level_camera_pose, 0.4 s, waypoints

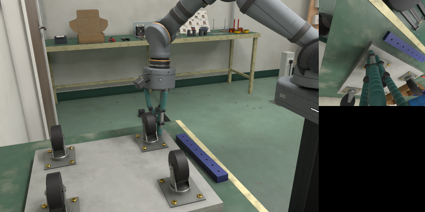R -16 389 807, -6 99 -13, 100 7 5, 15. Base. Camera 1215, -1 36 93, 100 2 0
R496597452494599487600507505015 B500500500

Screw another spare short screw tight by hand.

R497597451489599493588507454000 B500499500
